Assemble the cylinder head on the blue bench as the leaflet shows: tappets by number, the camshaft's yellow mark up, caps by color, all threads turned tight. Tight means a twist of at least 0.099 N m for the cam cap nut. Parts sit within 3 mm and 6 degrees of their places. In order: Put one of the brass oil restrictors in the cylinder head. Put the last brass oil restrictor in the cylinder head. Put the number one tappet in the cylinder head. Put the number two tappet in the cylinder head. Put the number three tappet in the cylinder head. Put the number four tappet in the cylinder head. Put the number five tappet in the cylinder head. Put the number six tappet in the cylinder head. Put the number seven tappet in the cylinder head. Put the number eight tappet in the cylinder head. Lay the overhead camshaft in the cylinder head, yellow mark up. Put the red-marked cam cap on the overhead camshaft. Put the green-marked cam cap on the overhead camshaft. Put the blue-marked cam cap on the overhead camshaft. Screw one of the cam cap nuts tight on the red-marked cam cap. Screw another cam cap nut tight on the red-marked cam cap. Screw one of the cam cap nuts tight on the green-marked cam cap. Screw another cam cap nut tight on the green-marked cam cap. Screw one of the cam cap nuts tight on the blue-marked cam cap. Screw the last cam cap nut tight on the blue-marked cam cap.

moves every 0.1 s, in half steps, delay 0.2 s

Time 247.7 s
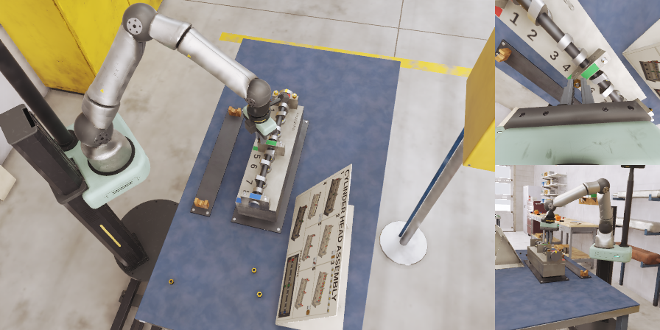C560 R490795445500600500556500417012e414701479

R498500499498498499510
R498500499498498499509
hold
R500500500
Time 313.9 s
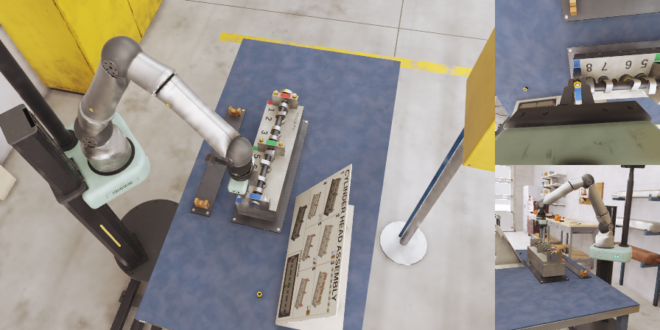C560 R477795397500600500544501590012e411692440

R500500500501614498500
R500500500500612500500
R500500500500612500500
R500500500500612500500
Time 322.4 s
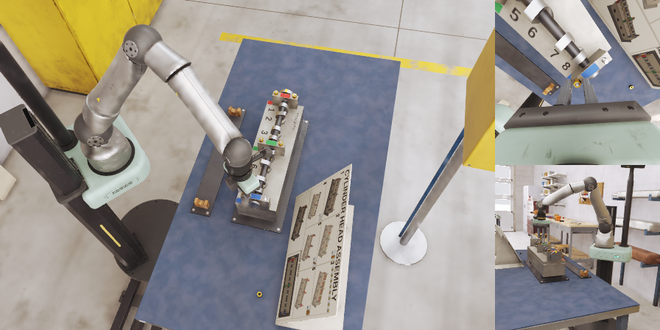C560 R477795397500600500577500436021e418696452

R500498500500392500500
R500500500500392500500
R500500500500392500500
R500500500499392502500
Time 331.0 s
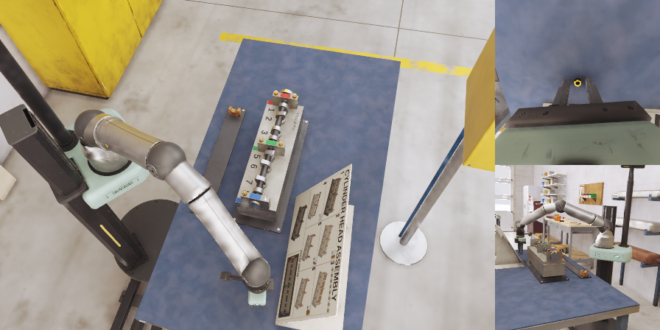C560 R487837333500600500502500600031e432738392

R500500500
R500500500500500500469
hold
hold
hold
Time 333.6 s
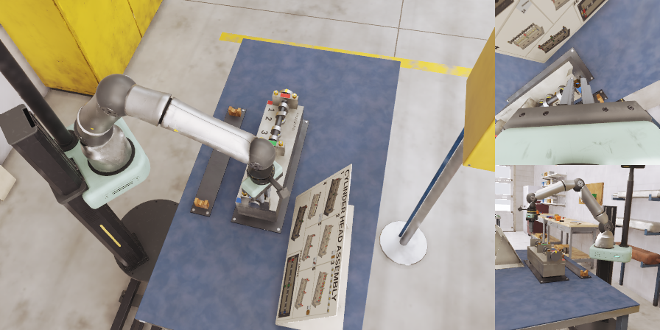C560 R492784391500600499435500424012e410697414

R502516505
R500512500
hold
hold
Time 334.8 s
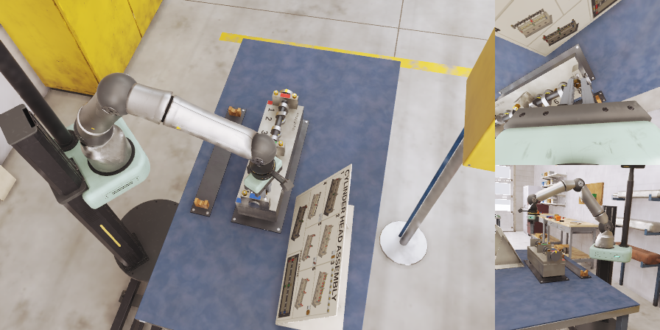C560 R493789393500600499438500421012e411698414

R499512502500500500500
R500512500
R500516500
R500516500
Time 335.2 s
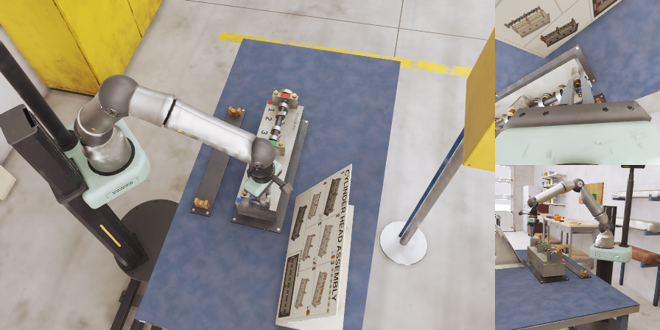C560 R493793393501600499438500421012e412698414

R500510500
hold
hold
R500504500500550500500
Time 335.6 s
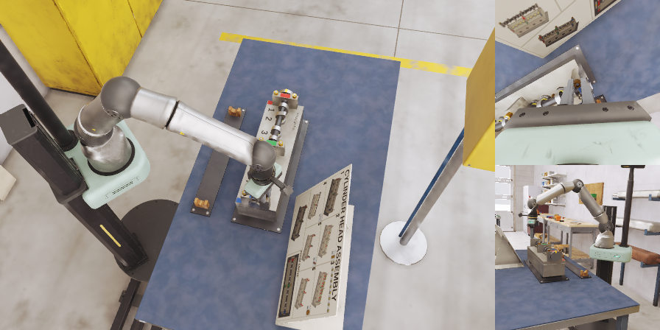C560 R493795393501600499438500421012e412699413

R500504500500600500500
R500504500500616500500
R500504500500618500500
R500504500500618500500
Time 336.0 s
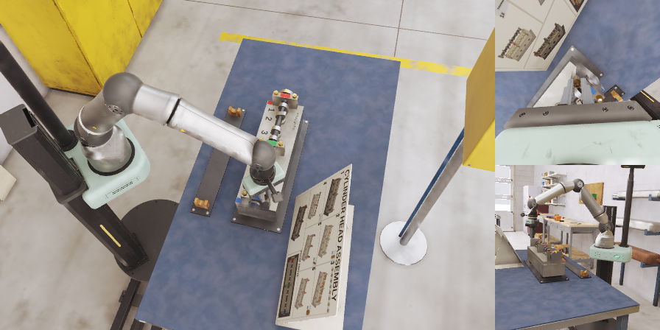C560 R493795393501600499405500469012e414698418

R501504498500618500500
R501504498500618500500
R501504498500618500500
R501504498500618500500
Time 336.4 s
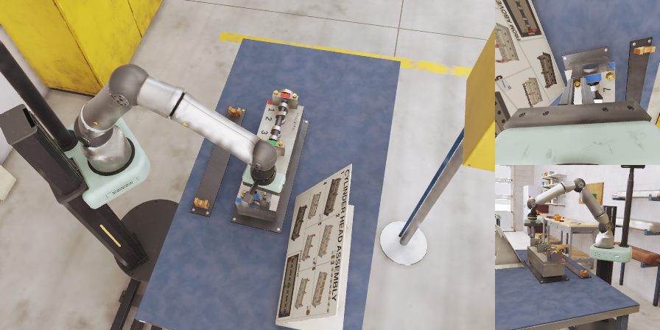C560 R493795393500600499417500555012e417698424

R501504498500618500500
R501502498500618500500
R501502498500618500500
R501502498500620500500
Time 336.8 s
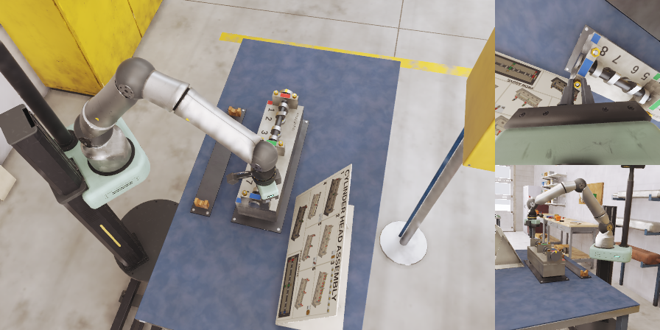C560 R493795393499600500480500598012e419699428

R501502498500620500500
R500502500500618500500e515506534
R498502499498616499500
R498502499498616499500
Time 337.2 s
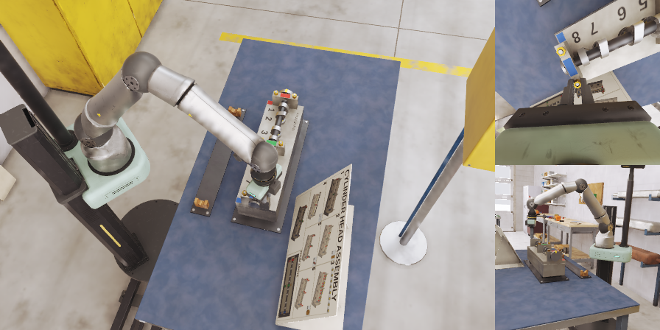C560 R493795393499600501573500568012e422700436

R498502499500618500500
R500502500500618500500
R500502500500618500500
R500500500500616500500
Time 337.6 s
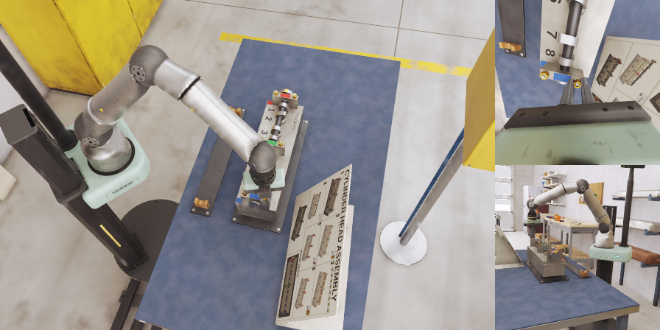C560 R493795393500600501599500485012e425702442

R500500500500616500500
R500500500500616500500
R500500500498608499500
R500500500498566499500
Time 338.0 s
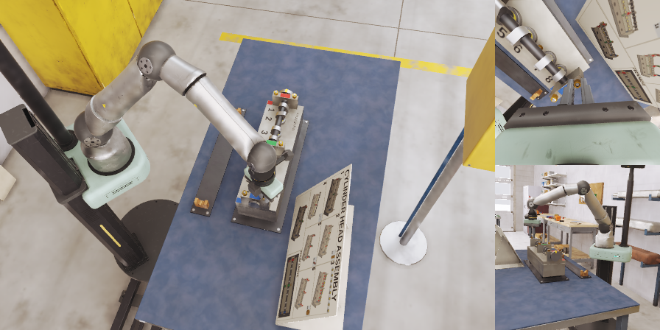C560 R493795393501600501559500420012e428705447

R500500500500522500500
hold
hold
R500500500500500500510
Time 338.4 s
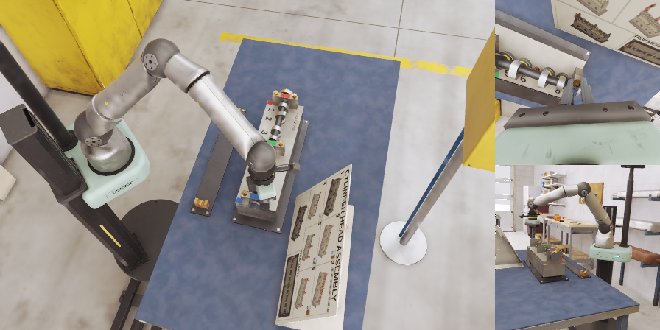C560 R493795393501600500522500403012e430707451

R500500500500500500509
hold
hold
R500500500500474500500
R500500500500428500500
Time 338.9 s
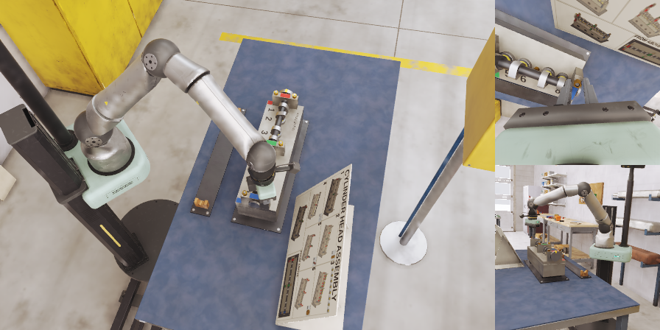C560 R493795393501600500522500403021e430707451

R499500497500396500500
R499500497500388500500
R500498500500388500500
R502498501500386500500
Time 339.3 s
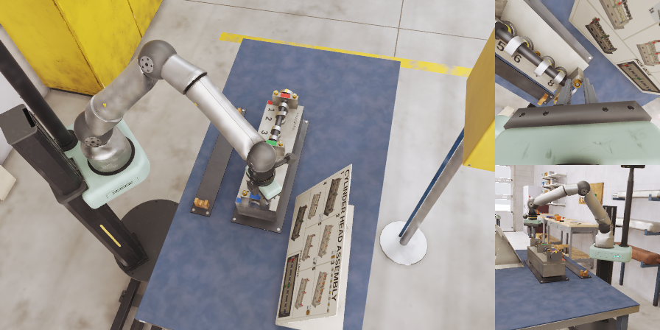C560 R493795393501600500572500431021e427704446

R500500500500386500500
R500500500499388502500
R500498500499388502500
R502500501500388500500
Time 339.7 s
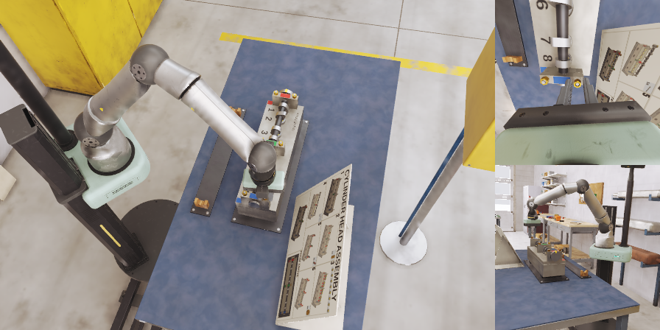C560 R493795393500600501600500500021e424701441

R500500500500388500500
R500500500500386500500
R500500500500386500500
R500500500500388500500
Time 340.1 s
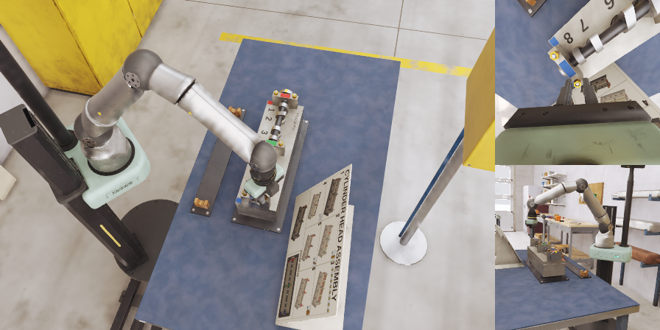C560 R493795393500600500556500583021e421699433

R500500500500388500500
R500500500500386500500
R500498500500386500500
R500498500500388500500
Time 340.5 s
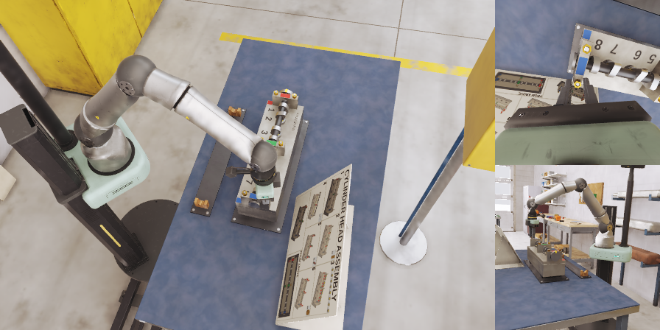C560 R493795393500600500472500596021e418698427

R500500500500388500500
R500500500500388500500
R499500502500388500500
R500500500500388500500
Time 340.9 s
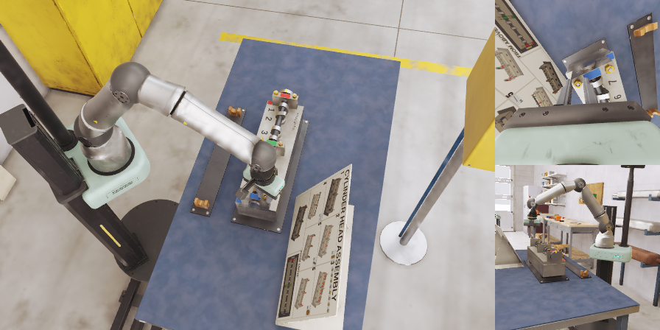C560 R493794393500600500408500540021e416698422

R500500500499388502500
R500500500500388500500
R500500500500412500479
R498500499500458500500
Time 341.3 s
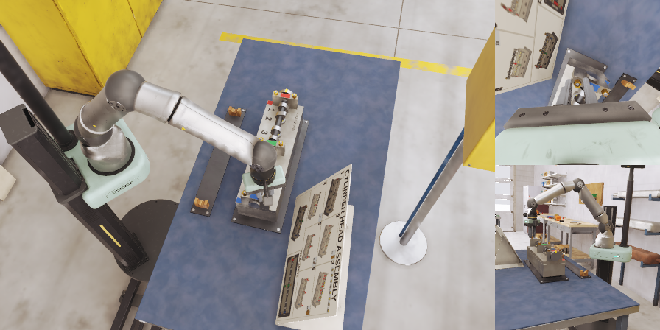C560 R493794393500600500410500456021e413698416

hold
hold
R500500500500528500500
R500500500500574500500
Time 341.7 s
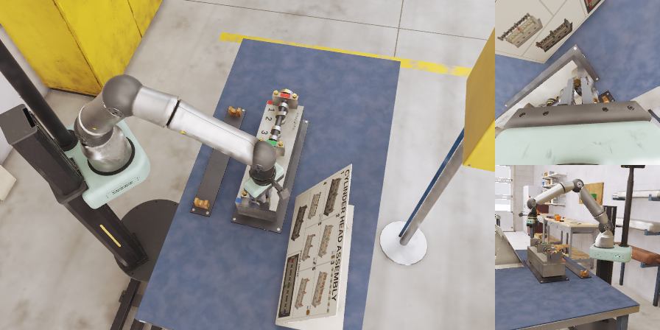C560 R493794393500600500427500431012e413699415

R500500500500604500500
R500500500500612500500
R500500500500612500500
R500500500500614500500
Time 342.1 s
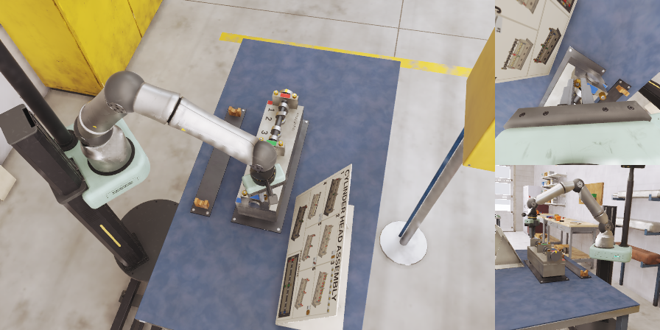C560 R493794393500600500401500484012e415698419

R500500500500614500500
R500500500500612500500
R500500500500612500500
R500500500500614500500
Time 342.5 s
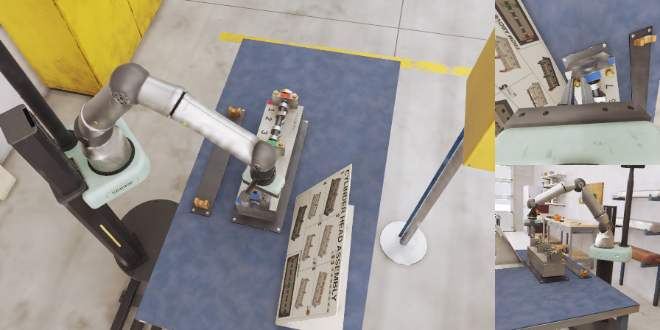C560 R493794393500600500417500557012e416698424

R500500500500614500500
R500500500500614500500
R501500498498612499500
R501500498498612499500
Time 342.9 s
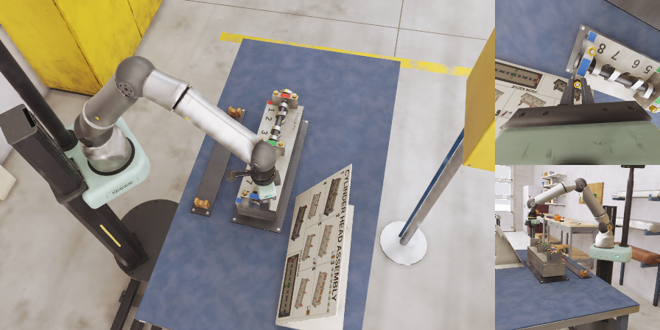C560 R493794393500600500501500600012e420699431

R501500498500614500500
R501500498500614500500
R501500498498612499500
R501500498498612499500
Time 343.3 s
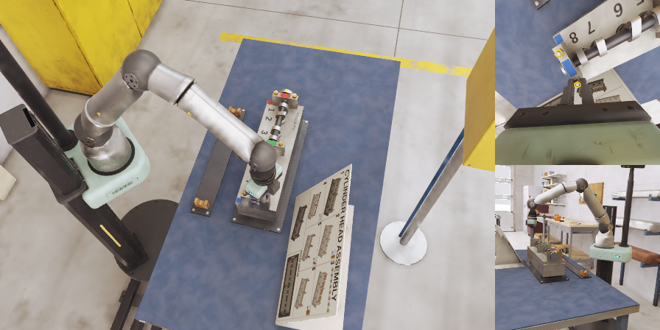C560 R493795393500600500577500563012e422700437

R501500498498614499500
R501500498498614499500e517514535
R499500497500614500500
R499500497500612500500
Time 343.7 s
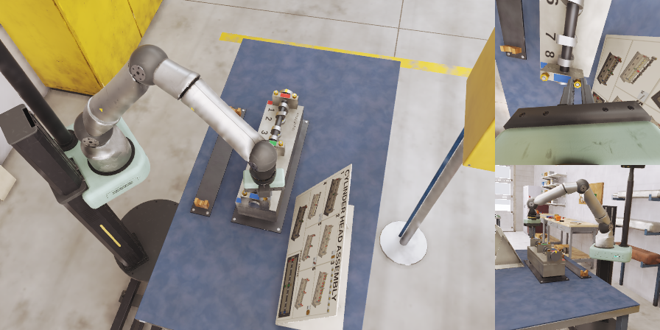C560 R493795393500600500598500482012e426703444

R499500497498612499500
R498500499498614499500
R498500499500588500500
R498500499500540500500
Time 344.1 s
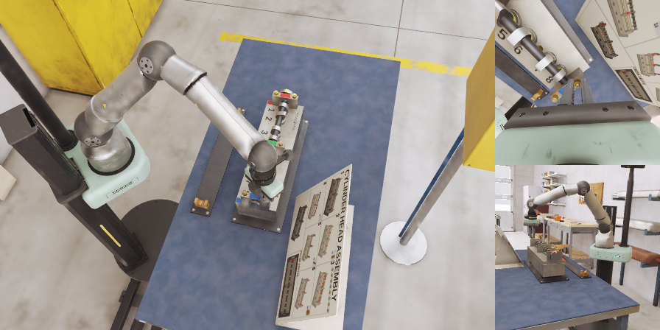C560 R493795393500600500549500413012e429706450

hold
hold
R498500499499500502510
R498500499499500502509
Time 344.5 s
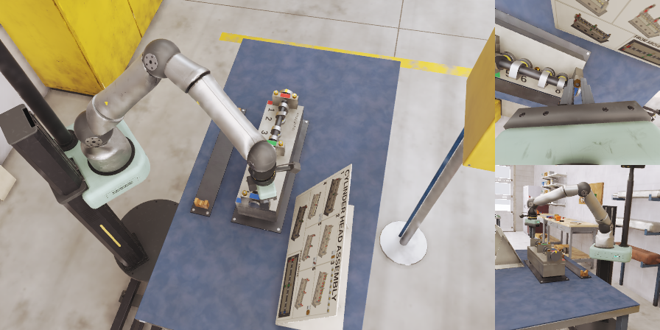C560 R493795393501600500522500403012e430707451

hold
hold
R502500501500492500500
R500500500500452500500
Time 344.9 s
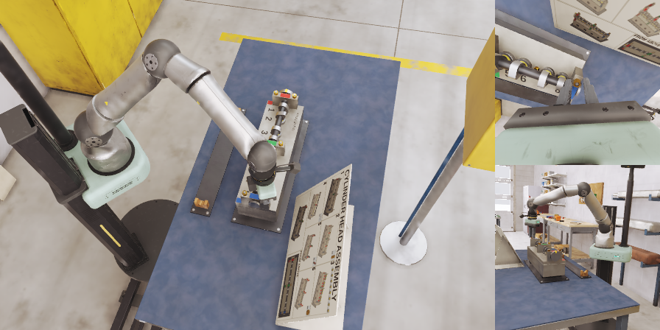C560 R493795393500600500522500402022e430707451

R500500500500408500500
R500500500500390500500
R500500500500388500500
R500500500500386500500
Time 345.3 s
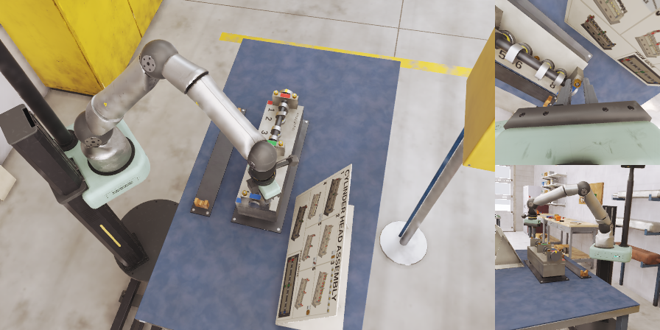C560 R493795393500600500556500417021e428705449

R500500500500386500500
R500500500500388500500
R500498500500388500500
R500500500499388502500
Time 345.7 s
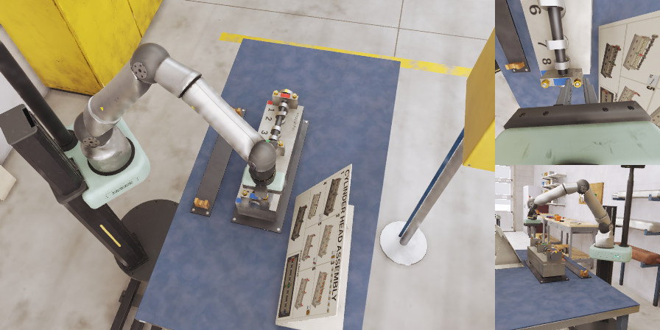C560 R493795393500600500600500500021e424701440

R500500500499386502500
R500500500500386500500
R498500499502388501500
R500500500500388500500
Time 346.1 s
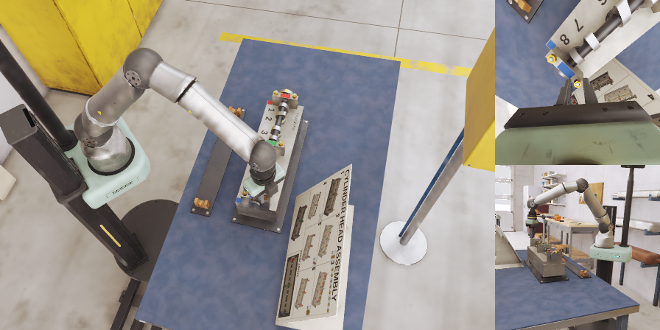C560 R493795393500600499564500577021e421699434

R503500499500386500500
R500500500499386502500
R500500500499388502500
R500500500500388500500
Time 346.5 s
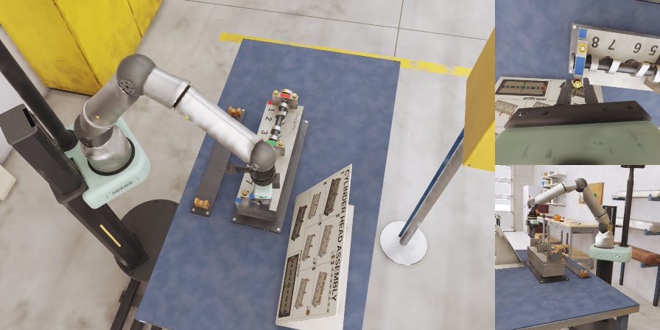C560 R493795393500600500482500598021e418698428

R498500499500386500500
R500500500500386500500
R500500500500388500500
R500500500500388500500
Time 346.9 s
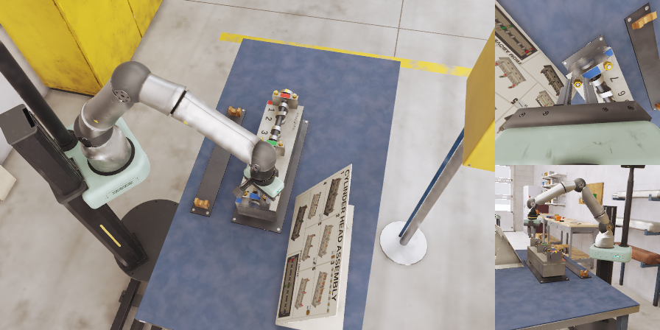C560 R493795393500600499413500550021e416698422

R500500500500386500500
R500500500500386500500
R500500500500396500479
R500500500500436500500
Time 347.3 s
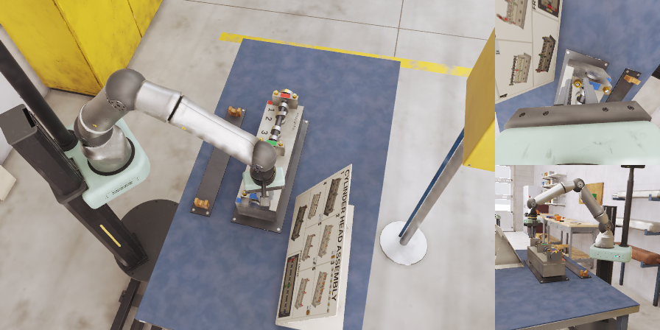C560 R493795393500600500406500465021e414698416

R500500500500478500500
hold
R500500500500510500500
R500500500500550500500
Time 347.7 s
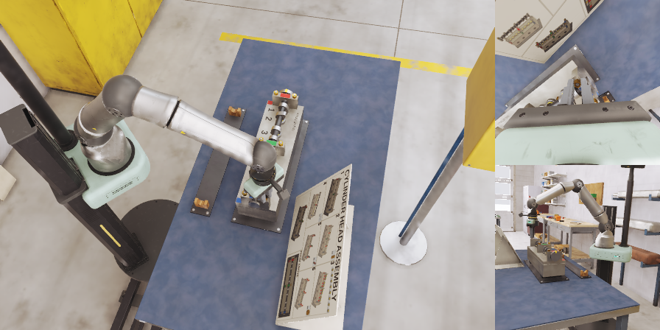C560 R493795393500600500427500432012e413699414

R500500500500592500500
R500500500500610500500
R500500500500612500500
R500500500500612500500
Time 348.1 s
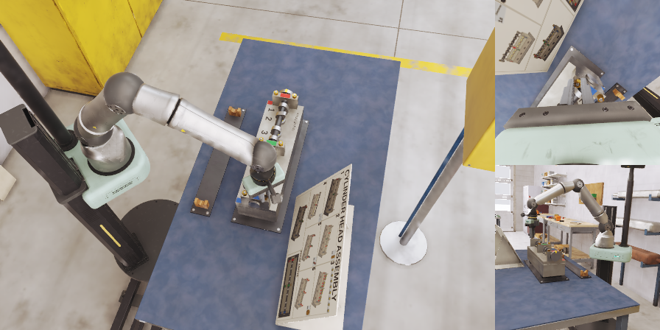C560 R493795393500600500404500473012e414698419

R500500500500612500500
R500500500500614500500
R500500500500614500500
R500500500500614500500
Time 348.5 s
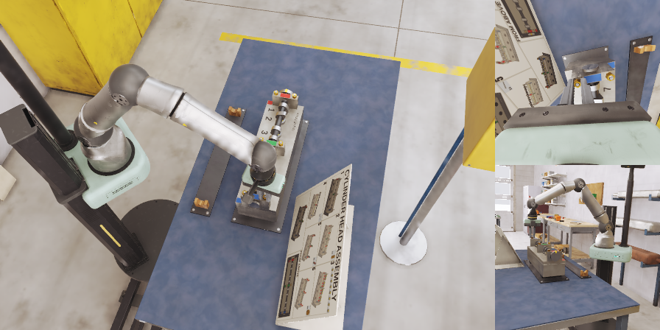C560 R493795393500600500412500547012e416698423

R500500500500612500500
R500500500500612500500
R500500500500614500500
R501500498500614500500
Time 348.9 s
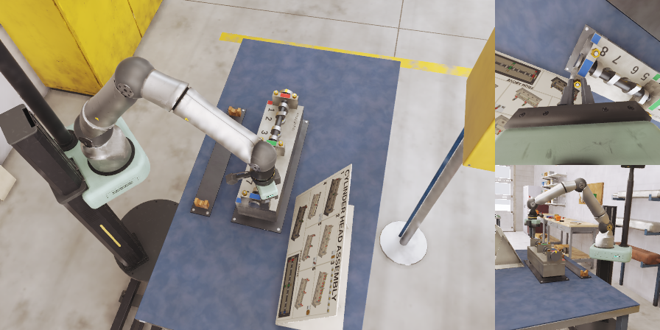C560 R493795393500600500490500599012e419698430

R501500498500612500500
R501500498500612500500
R501500498498612499500
R501500498498614499500
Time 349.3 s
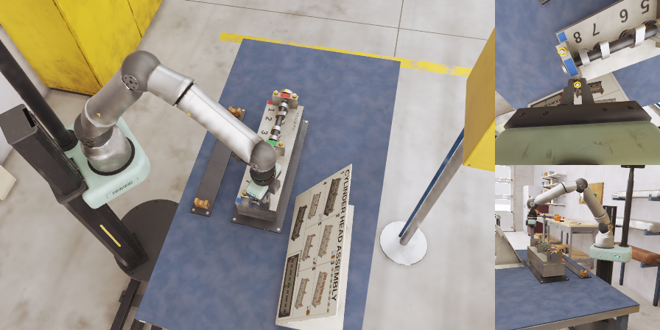C560 R493795393500600500570500572012e422700436

R501500498500614500500
R501500498500612500500
R501500498498612499500e517516535
R499500497498614499500
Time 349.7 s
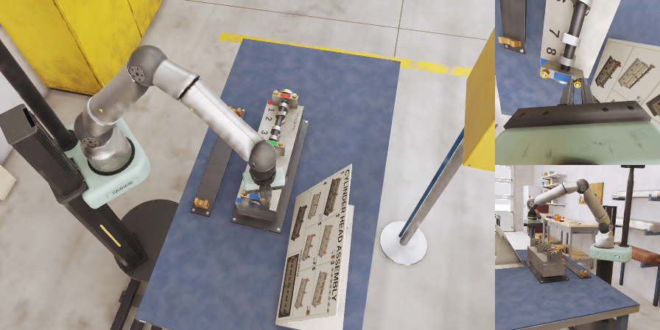C560 R493795393500600500600500493012e425702442

R499500497498614499500
R499500497500614500500
R498500499500604500500
R498500499498564499500
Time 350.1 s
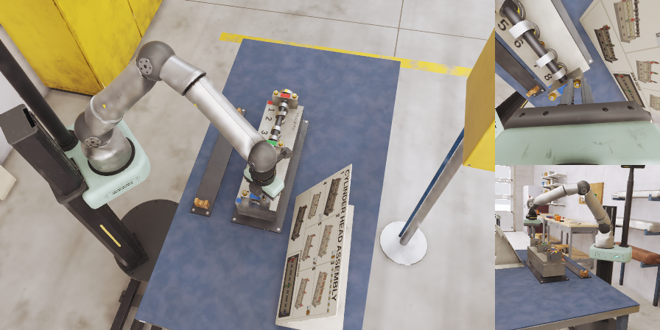C560 R493795393500600500567500426012e428705448

R498500499499522502500
hold
R498500499500500500500
hold
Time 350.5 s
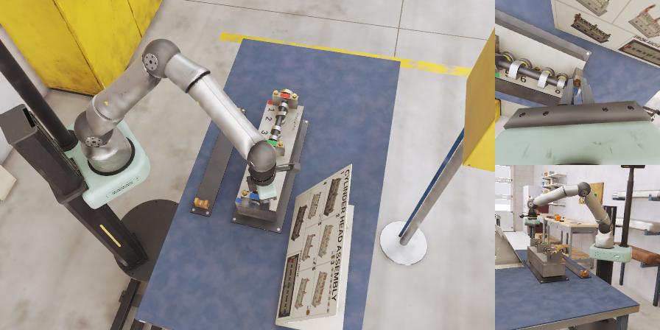C560 R493795393500600500522500402012e430707451

hold
R498500499500498500510
R498500499500498500509
hold
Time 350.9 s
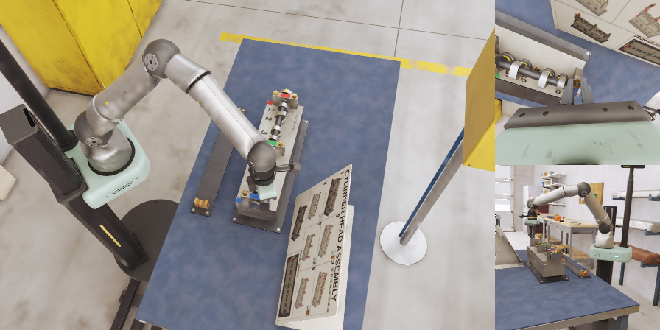C560 R493795393500600500522500402012e430707451

hold
R502500501499492502500
R502500501499452502500
R500502500500410500500
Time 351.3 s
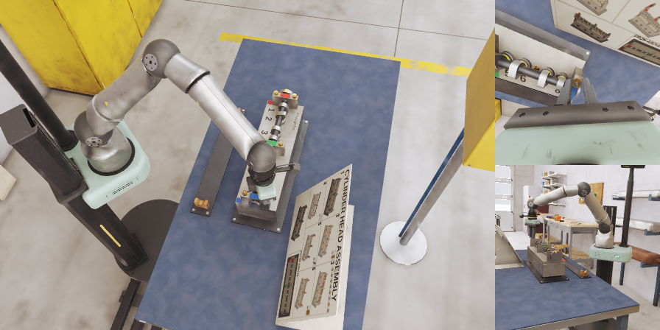C560 R493795393500600500523500403021e430707451

R498500499500390500500
R500500500500386500500
R502500501500386500500
R500498500500388500500
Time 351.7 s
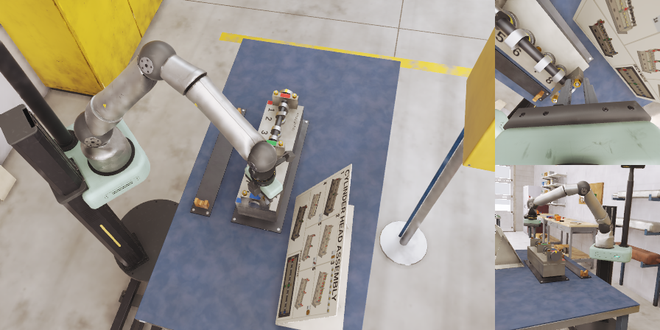C560 R493795393500600499579500439021e426704445

R498500499500388500500
R500500500500386500500
R500500500500386500500
R500500500499388502500
